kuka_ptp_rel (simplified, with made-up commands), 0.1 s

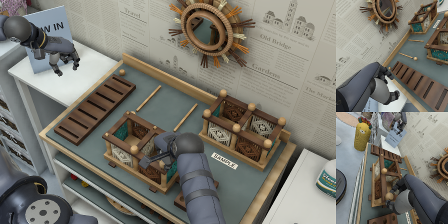R joints 78 67 -82 120 95 -54 -17, 447 -186 965, 0 0 -100, 40 91 0, 10, tips 15 29 124, 15 62 125, 6 45 63, -10 42 56, -22 42 51. L joints 97 75 -94 129 68 -63 45, 468 258 1017, 0 0 -100, -97 26 0, 21, tips 15 -22 125, 15 -72 126, 6 -43 74, -10 -40 66, -21 -39 60. Torso joints 692. Base. Camera -23 -618 1931, 48 43 -76, 68 -74 1

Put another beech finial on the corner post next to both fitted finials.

R: PTP_REL {A1 -0.11, A2 -0.34, A3 -0.25, A4 -0.13, A5 -0.75, A6 -0.19, A7 0.33}
R: GRIP(0.0)
L: GRIP(20.7)
